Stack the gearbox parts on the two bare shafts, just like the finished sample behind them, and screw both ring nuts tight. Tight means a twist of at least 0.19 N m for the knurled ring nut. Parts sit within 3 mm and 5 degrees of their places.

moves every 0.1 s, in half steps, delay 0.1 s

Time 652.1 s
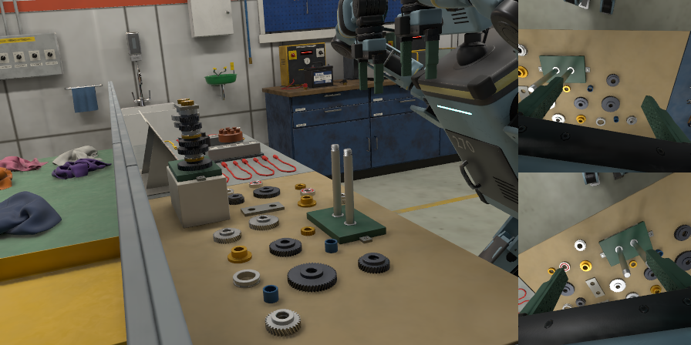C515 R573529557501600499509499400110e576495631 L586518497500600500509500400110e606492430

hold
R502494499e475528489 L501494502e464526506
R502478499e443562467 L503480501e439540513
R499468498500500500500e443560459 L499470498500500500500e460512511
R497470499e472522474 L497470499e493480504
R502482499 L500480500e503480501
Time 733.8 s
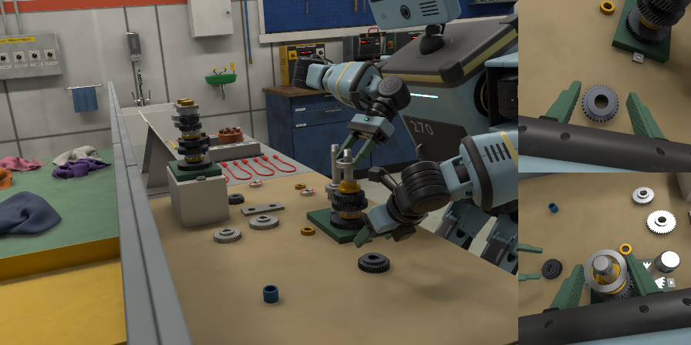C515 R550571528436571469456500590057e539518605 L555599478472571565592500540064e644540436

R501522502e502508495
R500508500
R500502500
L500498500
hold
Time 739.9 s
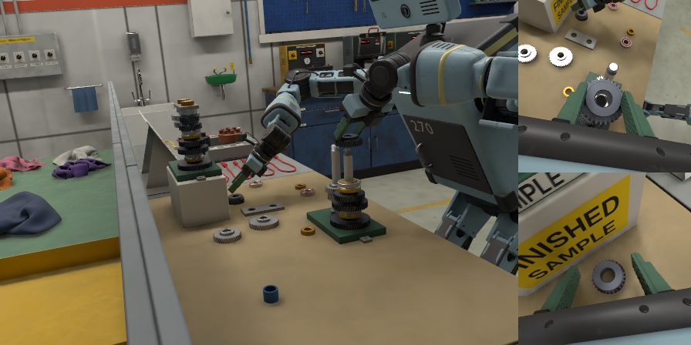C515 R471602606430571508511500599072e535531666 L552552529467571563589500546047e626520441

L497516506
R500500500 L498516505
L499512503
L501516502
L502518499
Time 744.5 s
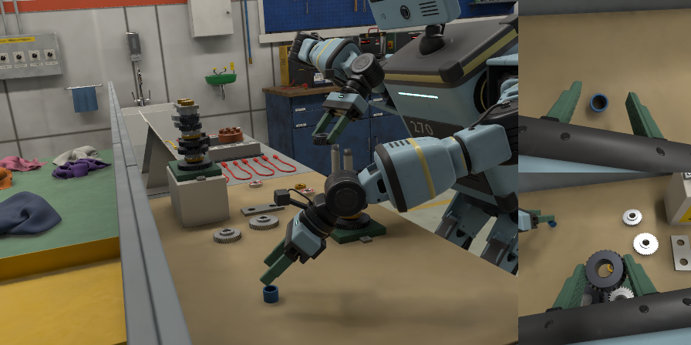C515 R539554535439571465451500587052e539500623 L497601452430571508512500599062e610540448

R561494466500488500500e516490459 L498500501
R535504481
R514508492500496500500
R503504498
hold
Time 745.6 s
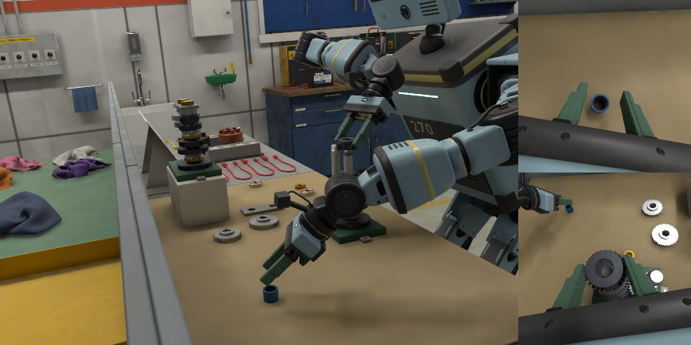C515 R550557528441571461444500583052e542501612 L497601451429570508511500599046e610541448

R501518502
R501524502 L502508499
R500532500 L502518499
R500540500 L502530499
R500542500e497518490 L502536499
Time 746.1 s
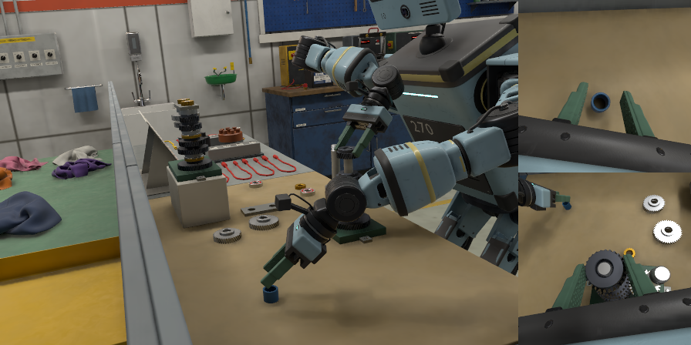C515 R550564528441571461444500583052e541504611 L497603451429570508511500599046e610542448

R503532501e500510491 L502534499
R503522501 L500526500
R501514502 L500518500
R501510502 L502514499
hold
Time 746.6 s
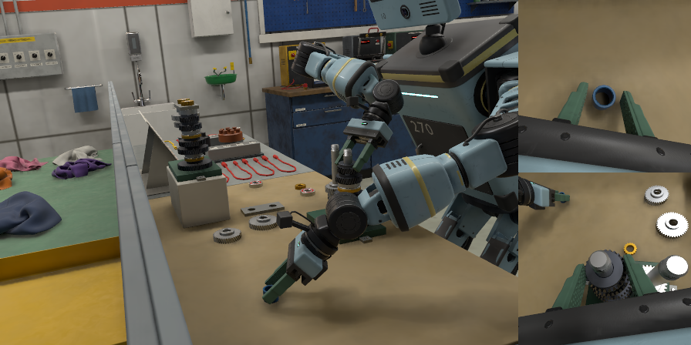C515 R550572528441571461444499583052e541508608 L498612451430571508511500599046e608546449

hold
R500502500500500500515 L500500500500500500471
hold
hold
hold
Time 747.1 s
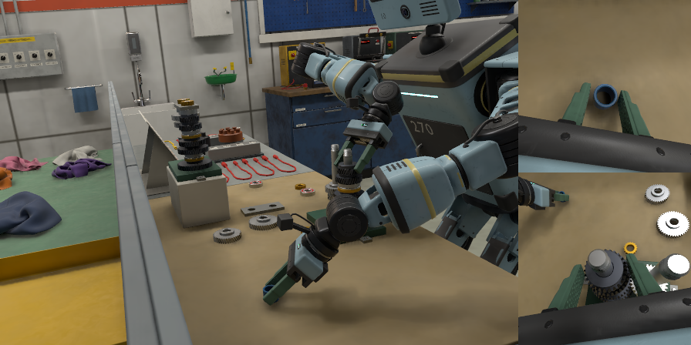C515 R550573528441571461444500583066e540509608 L498612451429570508511500599032e608546450

R500498500
R500486500
R498468501 L500498500
R485446502 L500486500
R467432502500502500500 L501466502500498500500
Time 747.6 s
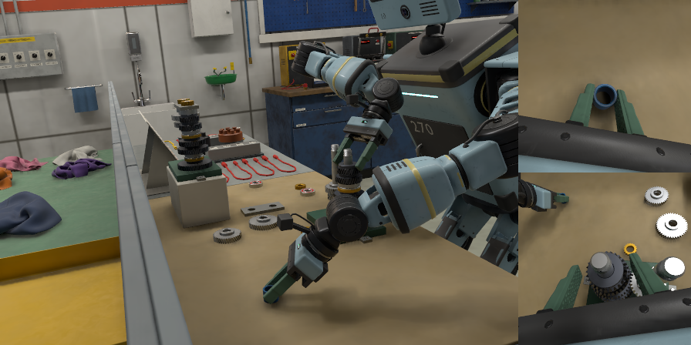C515 R550569528441571461444500583067e541507609 L498612451429570508511500599028e608546450

R437448503e495478541 L506440515500494500500
R412474503500502500500e488494545 L516424532500492500500e518436483
R397494504e483512544 L525420550499490498500
R398508506498502501500e482522537 L533426559501488497500
R400520505e483528528 L538432568502488499500
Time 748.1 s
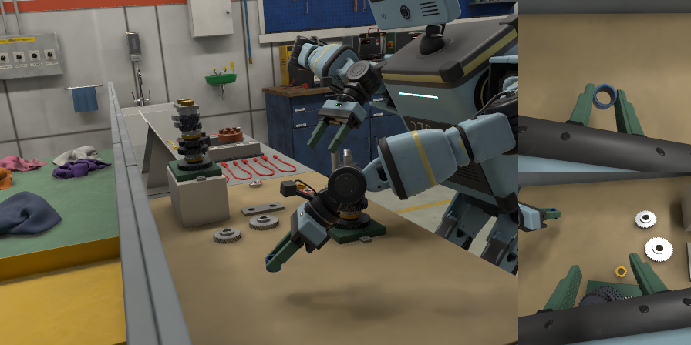C515 R532559528441571462445500584067e538504620 L501596458429570503505501600028e612534446

R402528504500502500500e486530519 L537434571502488499500
R404538505500502500500e486536512 L538436573500486500500
R406544504e486540512 L540438576500486500500
R412552503498502501500e489542504 L541442578500486500500
R415556504 L540444581502488499500
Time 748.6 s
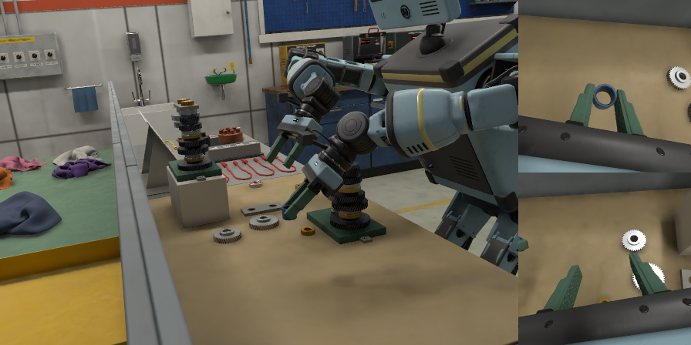C515 R504568530440571463447500585067e534513625 L512578477429570494492500600028e617525444

R420562503500502500500 L543450581501488497500
R421564502 L544450583499486498500
R424568503500502500500 L545456585499486498500
R426566502498502501500e500546479 L544460588502486499500
R435562502498502501500 L547466588502486499500
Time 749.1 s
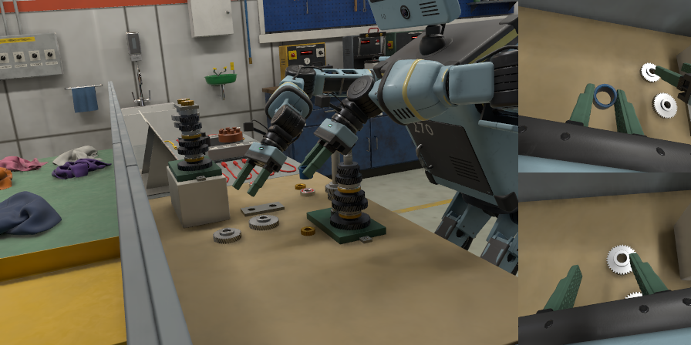C515 R482585531440571464449500586067e532526623 L523564499431570485480500598028e611517449

R445556501 L548472590499486498500e447456552
R468544500 L549478592499486498500
R488528500 L550480594499486498500
R499514498 L551484593500486500500
R501504497500502500500 L550486591502486499500e445468586
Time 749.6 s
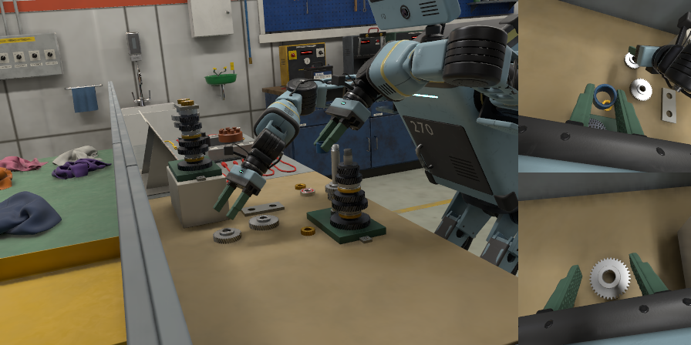C515 R469598532439571464450500586067e533536618 L536556523433571476467500594028e596507464

L543490581502488499500e453472585
L536494569500490500500e463476578
L525502545499494498500e475488555
L514508524500496500500
hold
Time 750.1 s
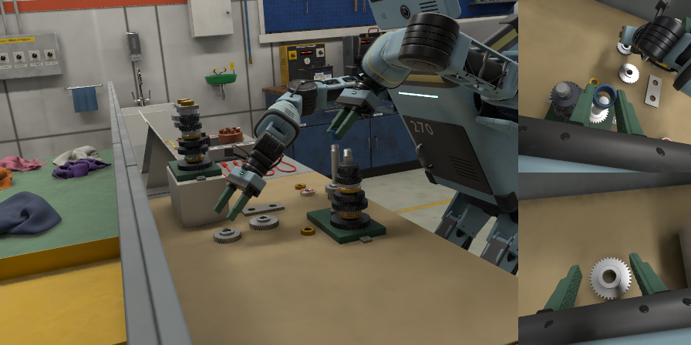C515 R469599532439571465450500587067e533536618 L547554543436570469457500590028e585500484

hold
L500500500
hold
R501500502500500500489 L498502501
L494508497
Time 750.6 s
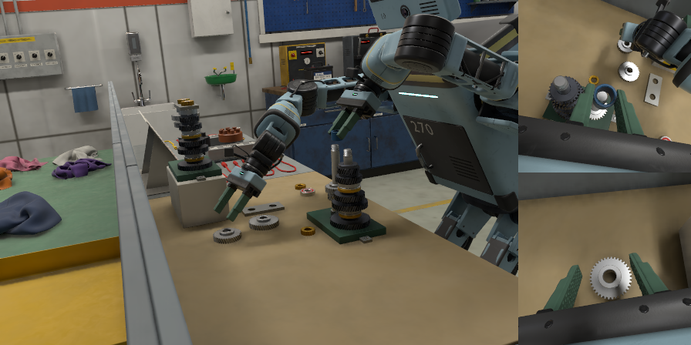C515 R470599531439571465450500587067e533536618 L548555544436570469456500590028e584501486

L490514494
L491514496
L497514499
L500516500
L500520500
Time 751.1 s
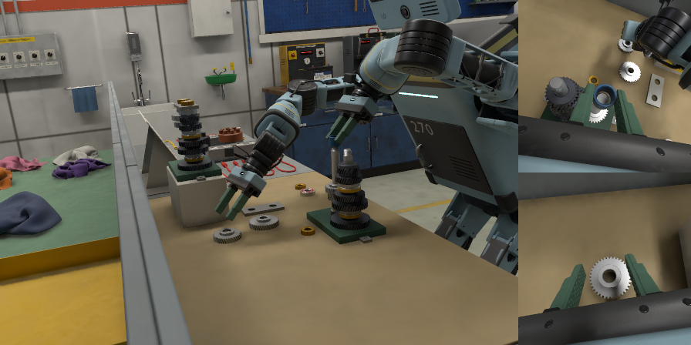C515 R470599532439571465450500587056e533536618 L546559543436570469456500590028e583503485

L500528500
R499502498 L500536500
R500508500 L500552500
R500518500 L500568500
R499530503 L500574500e483540514
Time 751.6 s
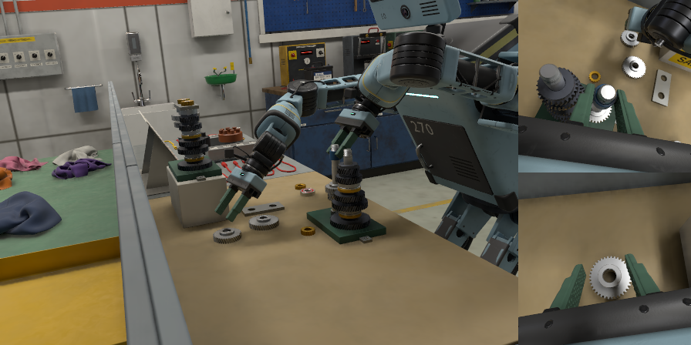C515 R470600532439571465450500587056e533537618 L546570543436570469456500590028e580508486

R501538502 L500570500e484538513
R500536500 L501550502e489530509
R499528498 L500532500e494516506
R503522501 L500518500e497510502
R500510500 L500508500
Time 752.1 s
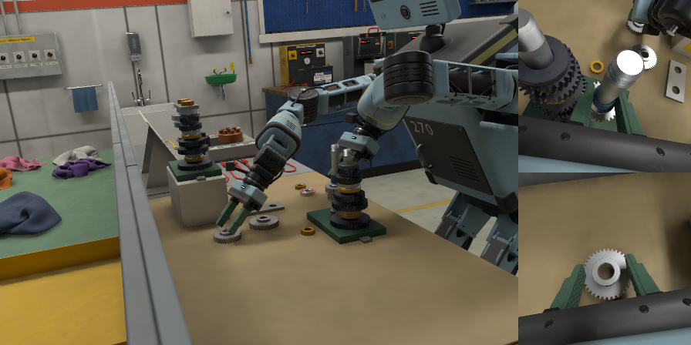C515 R470609532439571465450500587056e534542616 L546584543436570469456500590028e577517489

hold
R500504500
hold
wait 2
R500500500500500500471 L500504500501500497515
hold
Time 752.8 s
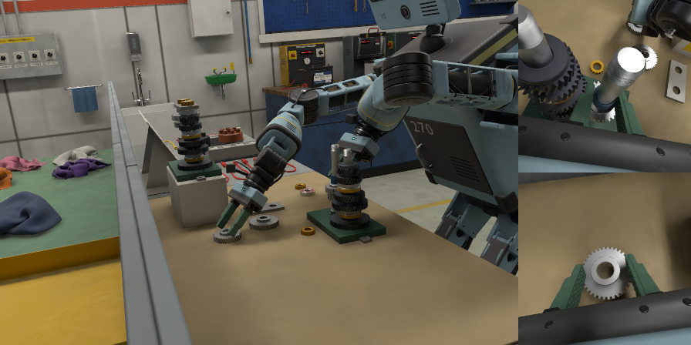C515 R470610532439571465450500587056e534543616 L546584543436570469456500590028e577518489

hold
hold
L503498501
L513492507
R500498500 L523482512
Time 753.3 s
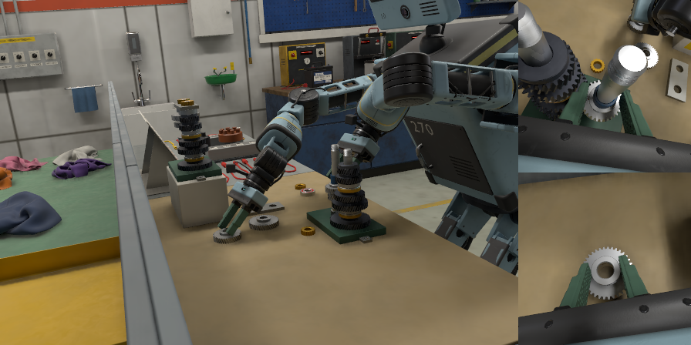C515 R470610532439571465450500587039e534543616 L547584543437571469456500590043e577518489

R500484500500498500500 L535460517500504500500e503466514
R503466501500496500500 L541436516500508500500e516428516
R513434502498488501500 L530416509500512500500e530418492
R530414504498480501500 L515404498500516500500e541432463
R545406507500474500500 L499402482500522500500e555446435
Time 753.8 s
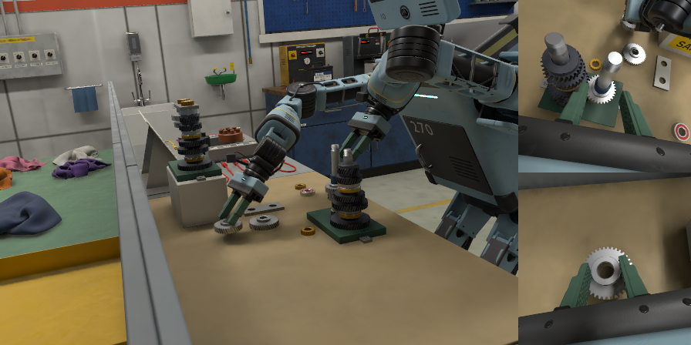C515 R472601532441571461445500583039e533539619 L554568547434571474463500593043e580505490

R561410507500468500500 L488412466500524500500e563468415
R569416510500464500500 L475436443500524500500e565506395
R572418510500464500500 L465460424500524500500
R574424509500464500500 L464490415500522500500
R577426510500464500500e510450551 L467512411500520500500
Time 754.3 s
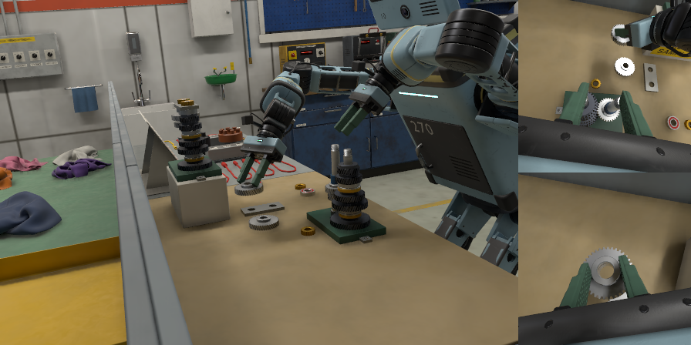C515 R489578535456571445422500563039e531522636 L549551533430571489485500599043e597501466

R577428512498464501500 L472526413498520501500
R580434513498462501500 L477534412499520503500e589554426
R585440513500462500500 L478544414500520500500
R589444512500464500500 L475548418500520500500
R593454515500464500500 L473552419500520500500
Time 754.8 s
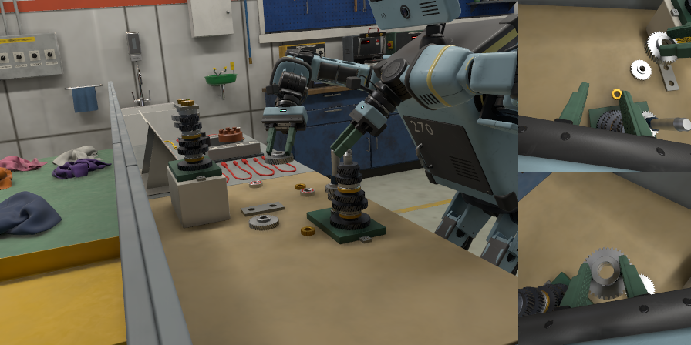C515 R511560538477571433406500533039e534512649 L542560509430571503504500600043e620516445

R596460516500462500500 L473552421498520501500
R598466516499462498500e508492527 L473554423498520501500
R598474516499464498500 L475556427500520500500
R590478514498468501500 L479552434501518502500
R576486513500472500500 L483546445501516502500e516510496
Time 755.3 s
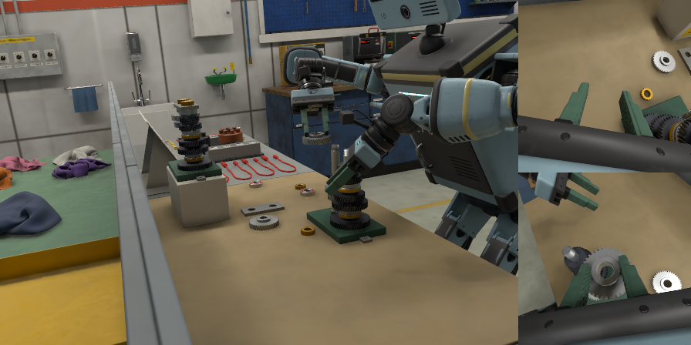C515 R537552543500571430400500499039e536510658 L534575488432571516523500597043e635527438

R550496509499480498500 L490536465498510501500e504502500
R525506504499488498500 L495524487498504501500e502506499
R510504501 L499514498500502500500
hold
hold
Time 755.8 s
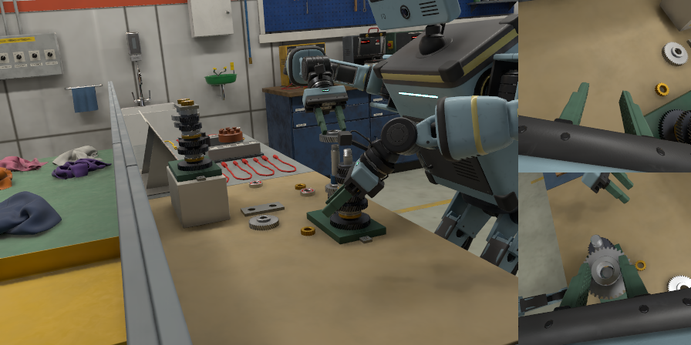C515 R546552544510571430401500487039e536512659 L532582482432571521530500596043e638530437

hold
R501504497 L494502515500504500512
R502512495 L485504531500510500500
R501516497 L471510555500518500500
R500514500 L461514574500526500500
R500514500 L457516588500530500500e420498528
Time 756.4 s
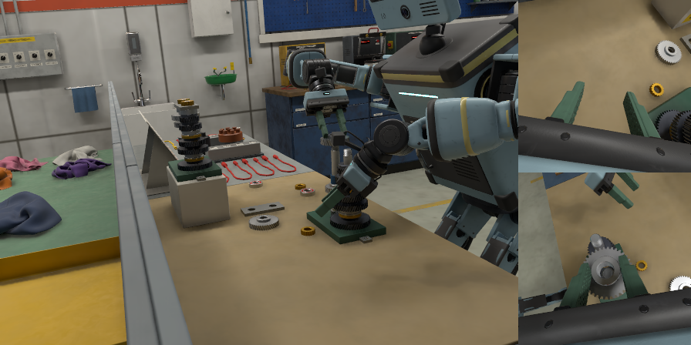C515 R546554543510571430401500487039e535513658 L529583488434570526537500593055e632530439

R500516500 L455516591500530500500e417500532
R501524502e497512502 L453516592500530500500e417504537
R502538503e496516500 L456520590500530500500e420514542
R500552500498498501500e495520498 L452510591501532502500
R500578500e491536491 L456522590500532500500
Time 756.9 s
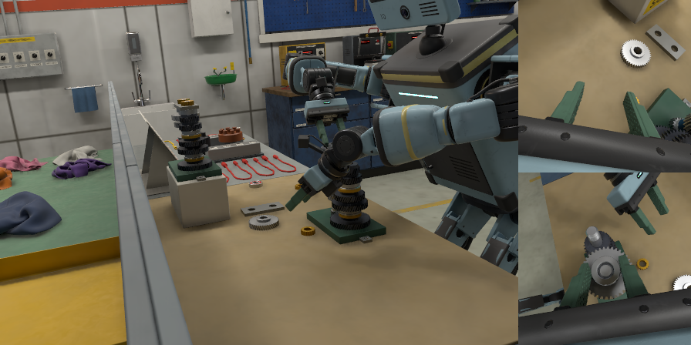C515 R546561543509571430401500487039e535515658 L516587513444571544562500579055e609531448

R500562500e493526495 L454518590500530500500
R501532502e496514497 L455518589500530500500
R501514502 L458518590501532502500
R501506502 L459520587498530501500
R500502500 L460518577498526501500
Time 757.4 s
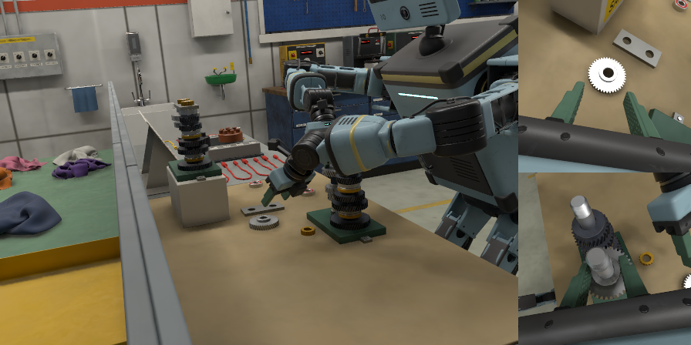C515 R546575543510571430401500486039e533521657 L504593538460571559582499557055e589541465

L468520566500522500500
L481522540501516502500
L492518518501508502500
L499510503
hold
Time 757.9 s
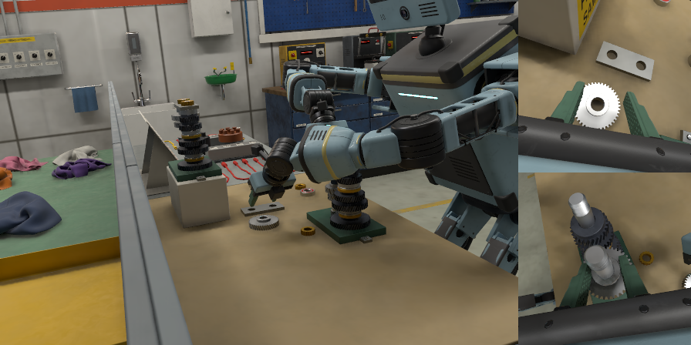C515 R546575543510571430401500486039e533522656 L496598552471571565591500541055e580549481

hold
hold
R500500500500500500527
hold
hold
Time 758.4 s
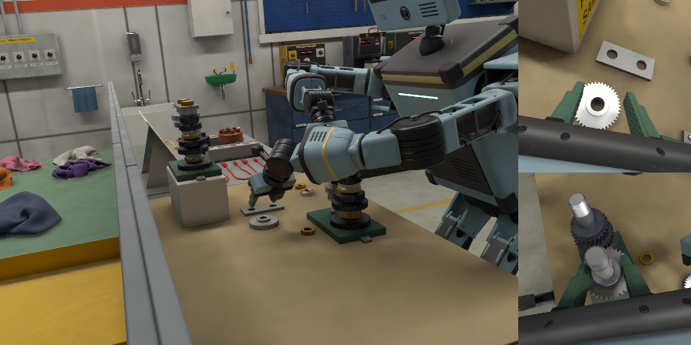C515 R546575543510571430401500486051e533522656 L497598552471571565591500541055e580549481

R501500502
hold
hold
R499496507 L497504499
R497490520 L496512497
R489488543 L499524498
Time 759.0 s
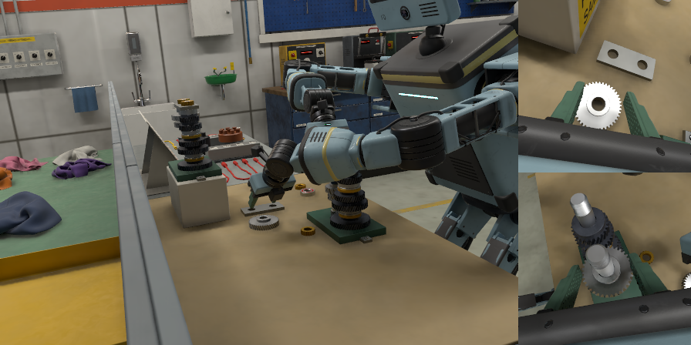C515 R546574544510571430401500486066e533521657 L496599552471571565591500541055e580549481

R476490568 L499534498
R463498587 L496536497
R453510592500498500500e537526592 L497532499
R448518593e541528587 L499524498
R447522591500498500500e542526573 L500516500
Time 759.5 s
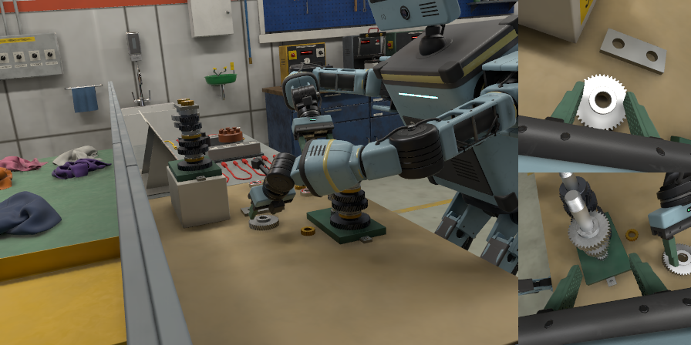C515 R537574565510571430401500485066e540525677 L496608551471571565591500541055e580554483

R449526590 L500508500
R446526589500498500500
R446530589
R444526588500498500500 L500500500
R444528588
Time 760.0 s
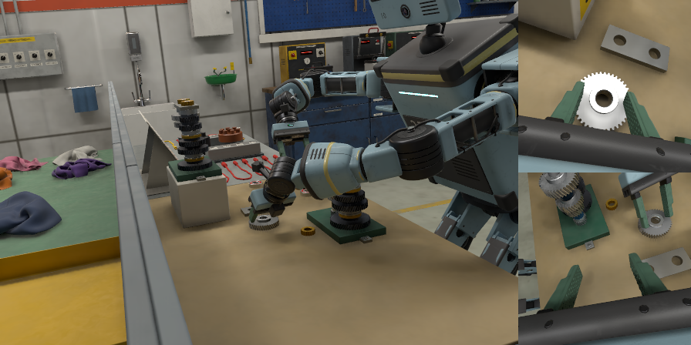C515 R523581590511571430401500484066e552533695 L496609551471571565591500541055e580555484

R446528587500498500500
R448530588
R446530589501498502500e514504513
R446530587503496501500
R443530587
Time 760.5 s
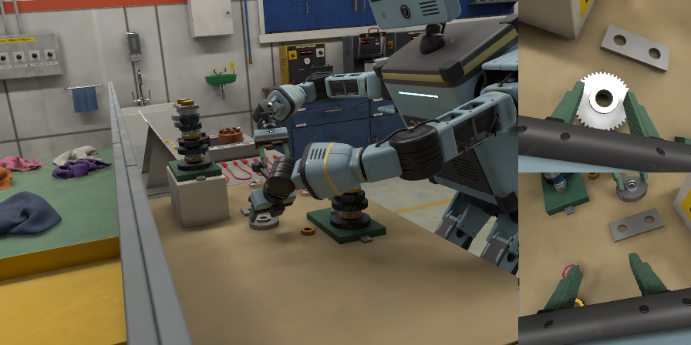C515 R508589615513571430402500482066e559537702 L496609551471571565591500541056e580555484

R446534587500498500500
R446534589
R449532581
R455530571502498499500
R467528552 L500500500500502500500
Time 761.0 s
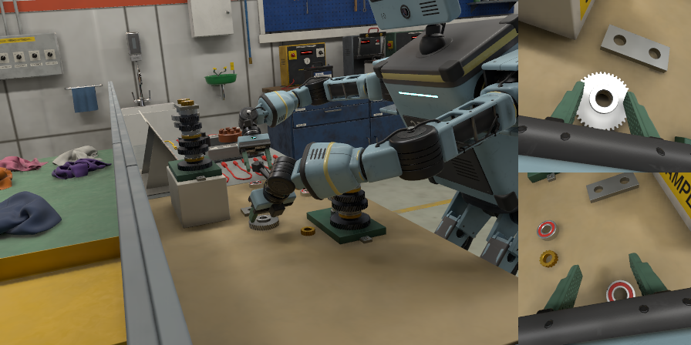C515 R493598639514570430402500480066e557540700 L496609551471571565591500541055e580555484

R482526530e489504488
R492518511501500502500
hold
R500502500
hold
hold
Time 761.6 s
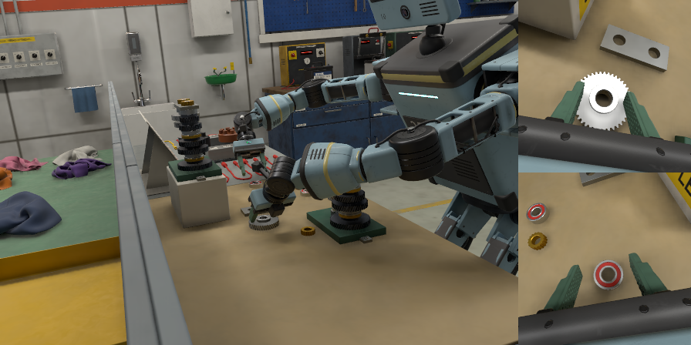C515 R490602644515571431402500479066e554542697 L496609551471571565592500540055e580555484

L500500500500500500471
hold
hold
hold
hold
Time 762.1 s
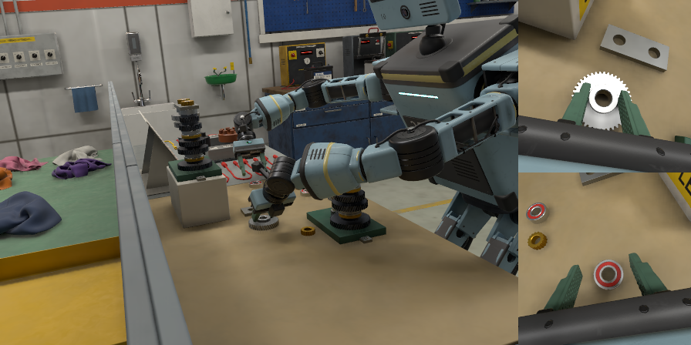C515 R490602644514571431402500479066e554542697 L496609551472571565592500540039e580555484

hold
L500492500500498500500
L500478500
L503450498500492500500
L511420499500484500500
L520400496501480502500
L525392495501476502500e518406454
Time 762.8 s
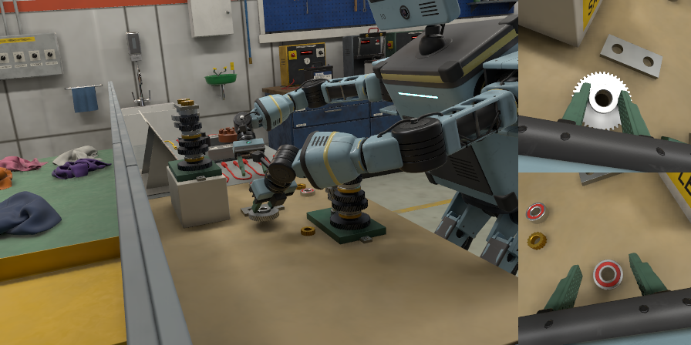C515 R490603644515571431402500479066e554542697 L497600551467571562589500546039e581548479

L527392494502472499500e522396461
L529394495502472499500e523396471
L532400496502472499500
L534398495500470500500
L542402493500468500500
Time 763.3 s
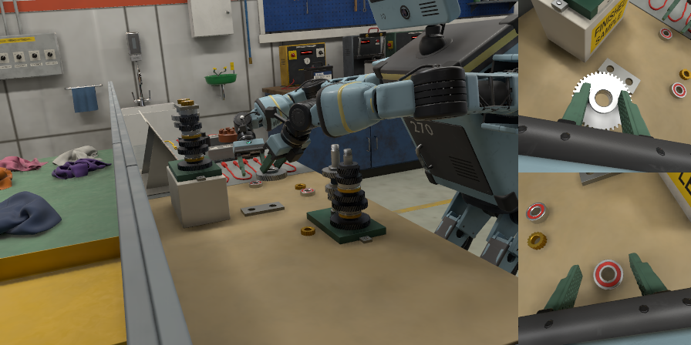C515 R490603644515571431402500479066e554542697 L504572550452571552574500567039e587521470

L551406492502466499500
L566424491502466499500
L583452488500468500500
L595476486500468500500
L600488486502470499500
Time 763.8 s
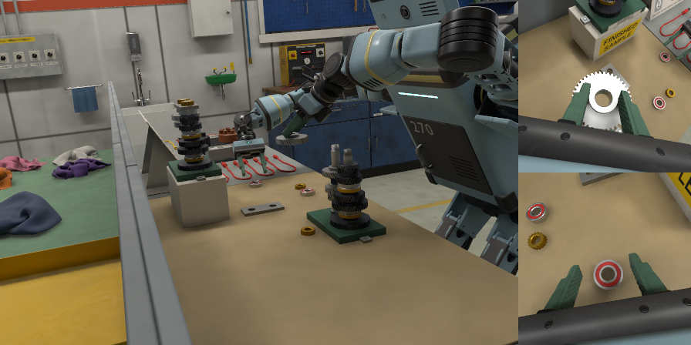C515 R490603644515571431402500479066e554542697 L521551548439571535550501587039e598499467

L595496486502472499500e528492480
L586500487500474500500
L563506490500480500500
L537512496500488500500
L515512498
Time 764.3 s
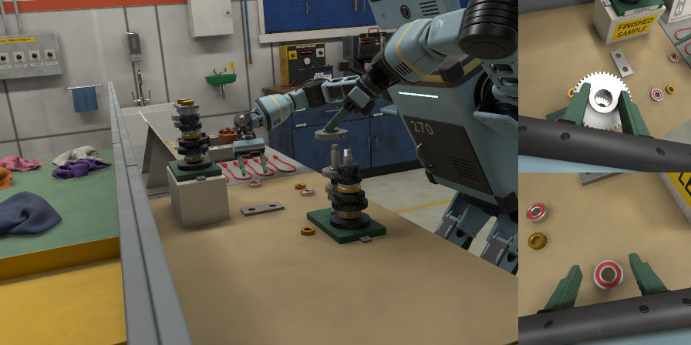C515 R490602644515571431402500479066e554542697 L545550544432570519527500596039e606495463

L504506500502498499500
hold
hold
hold
L498504501
L495514503
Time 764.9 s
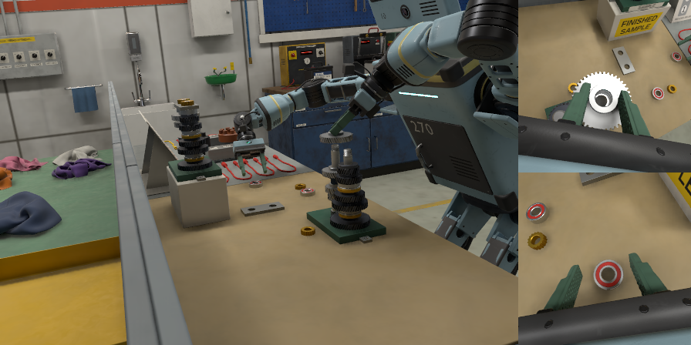C515 R490602644515571431402500479066e554542697 L547552544432571518525499597039e605495462

L497516504498500501500
L501514502
L503514501
L502516499
R502508499 L500524500e490512503
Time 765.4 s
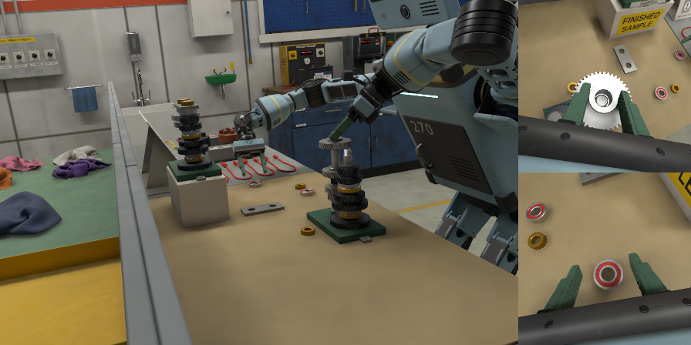C515 R490602644514571431402500479066e554542697 L546557545431571517525500597039e602498463

R501516497 L500532500e489514501
R501528497 L502538499e486522503
R501534497 L502540499e483528503
R502532499 L502532499e487524501
R500526500 L502522499e492514502
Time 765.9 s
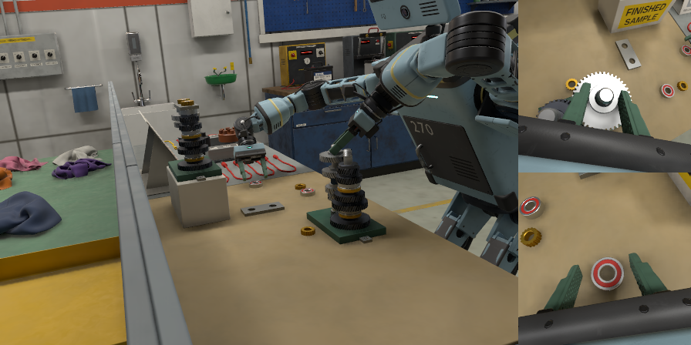C515 R490608644515571431402500479066e553544696 L546566545431571517525500597039e599503464

R500518500 L502514499e495508503
R502512499 L500508500
R500504500 L500502500
hold
hold
